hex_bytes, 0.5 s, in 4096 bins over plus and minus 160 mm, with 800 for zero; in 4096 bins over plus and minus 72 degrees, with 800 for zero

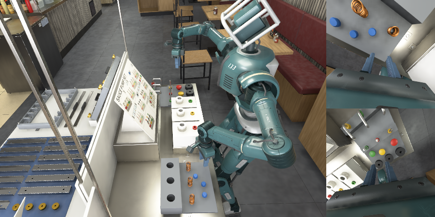R 61 650 1311, 0 100 0, 35 0 94, 27. L 148 846 668, 0 100 0, -29 0 96, 34. Base. Camera 913, -4 61 79, 100 6 0

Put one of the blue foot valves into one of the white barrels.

800800800800800800C0D97570F6B67FF800836B02800800800
